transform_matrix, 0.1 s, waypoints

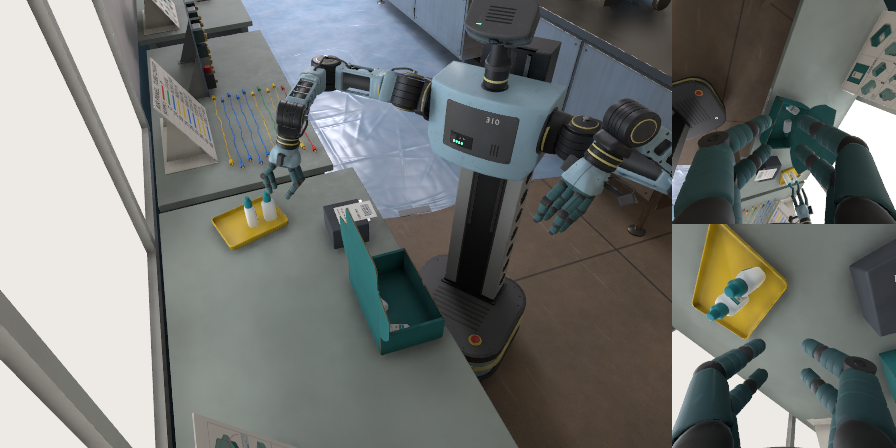R 467 -414 958, 32 -5 -95, -32 94 -15, 37, tips 19 -27 131, 19 26 131, -19 26 131, -19 -26 131. L 416 281 1147, 40 -27 -88, 87 -19 46, 26, tips 19 21 131, 19 -21 131, -19 -21 131, -19 20 131. Base. Camera 1206 387 1820, -56 -47 -68, -59 80 -6
right matrix: -0.893 -0.316 0.319 0.467 -0.349 0.936 -0.049 -0.414 -0.284 -0.155 -0.946 0.958; gripper: 0.037; thumb: 0.019 -0.027 0.131; index: 0.019 0.026 0.131; middle: -0.019 0.026 0.131; ring: -0.019 -0.026 0.131
left matrix: 0.293 0.868 0.401 0.416 0.943 -0.194 -0.270 0.281 -0.157 0.458 -0.875 1.147; gripper: 0.026; thumb: 0.019 0.021 0.131; index: 0.019 -0.021 0.131; middle: -0.019 -0.021 0.131; ring: -0.019 0.020 0.131
base: 0.000 0.000 0.000

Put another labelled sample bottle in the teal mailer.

right matrix: -0.942 0.018 0.336 0.490 0.001 0.999 -0.049 -0.512 -0.336 -0.046 -0.941 0.947; gripper: 0.036; thumb: 0.019 -0.026 0.131
left matrix: 0.293 0.869 0.399 0.416 0.944 -0.197 -0.263 0.282 -0.150 0.454 -0.878 1.147; middle: -0.019 -0.021 0.132; ring: -0.019 0.021 0.131
base: 0.000 -0.001 0.001
